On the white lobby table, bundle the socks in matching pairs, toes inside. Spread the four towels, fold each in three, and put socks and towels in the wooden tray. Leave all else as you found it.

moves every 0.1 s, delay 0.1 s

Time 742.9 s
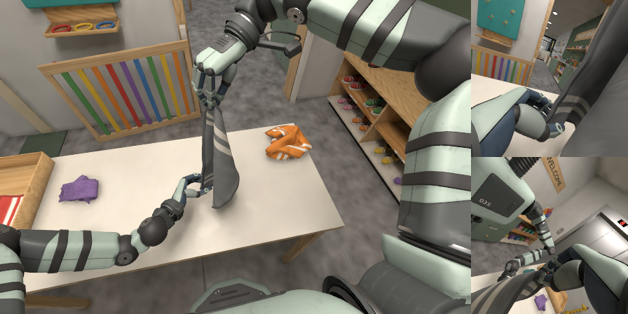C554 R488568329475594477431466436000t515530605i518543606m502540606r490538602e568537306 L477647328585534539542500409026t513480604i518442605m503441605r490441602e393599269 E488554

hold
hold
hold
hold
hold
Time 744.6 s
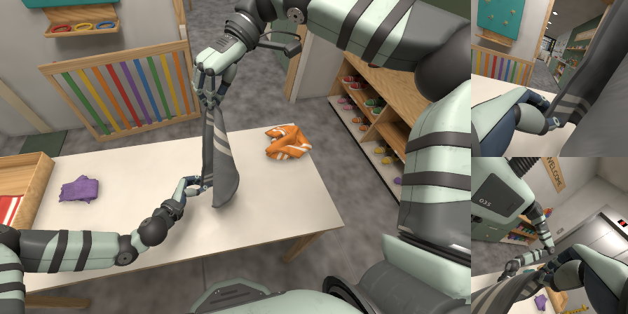C554 R488568329475594477431466436000t515530605i518543606m502540606r490538602e568537306 L476647328585534539542500409003t513469605i518453605m503454605r490453602e392599269 E488554

Lt500494500i500506500m500505500r500505500
Lt500492499i500507498m500506499r500505500
Lt500497499i500508498m500506499r500505500
Lt500486495i499508497m501505497
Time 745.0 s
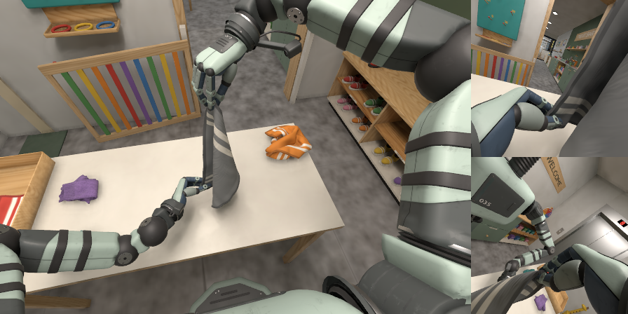C554 R488568329475594477431466436000t515530605i518543606m502540606r490538602e568537306 L476647328585534539542500409001t513469606i519455606m503457607r490459602e392599269 E488554

Lt502474490i498514495m501507496
Lt503463483i497518491m501510494
Lt503463482i496519491
Lt502463482m500511494
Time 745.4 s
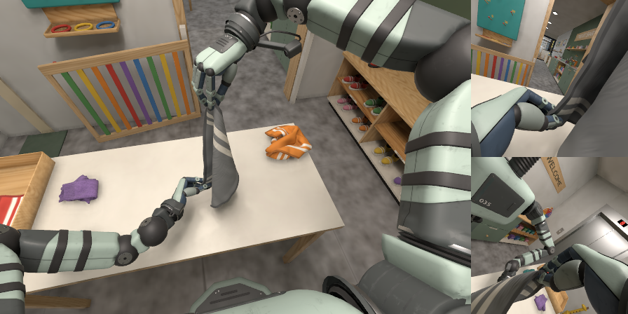C554 R488568329475594477431466436000t515530605i518543606m502540606r490538602e568537306 L476647328585534539542500409000t514468606i520455606m506458606r490462602e392599269 E488554

Li496521490
hold
hold
Lt503464482
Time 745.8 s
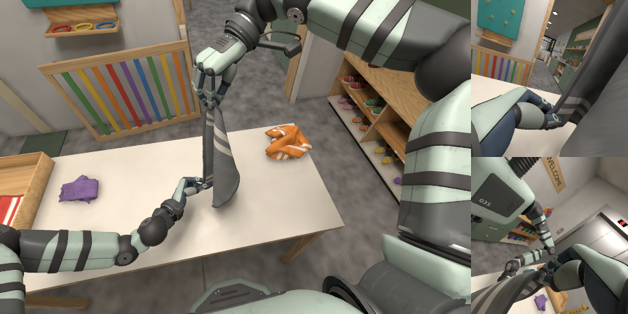C554 R488568329475594477431466436000t515530605i518543606m502540606r490538602e568537306 L476647328585534539542500409000t514468606i519455606m506457606r490462602e392599269 E488554

hold
hold
hold
hold
hold
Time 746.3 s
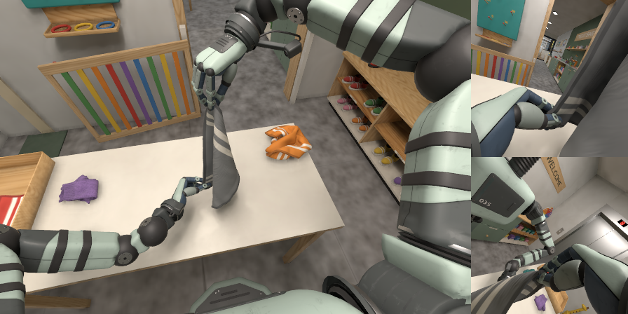C554 R488568329475594477431466436000t515530605i518543606m502540606r490538602e568537306 L476647328585534539542500409000t514468606i519455607m506457607r490462602e392599269 E488554

hold
hold
hold
R504501499500504501500 L489490498498501506500
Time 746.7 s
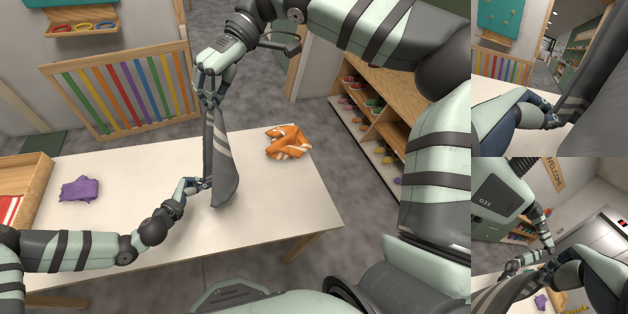C554 R488568329475594477431466436000t515530605i518543606m502540606r490538602e568537306 L476647328585534539542500409000t514468606i519455607m506457607r490462602e392599269 E488554

R507503499500508501500 L479481496495503512500
R509503499499510501500 L474476495494503515500
R509502499499510501500 L475477494494503515500
R509503500499509502500 L474478495494504515500
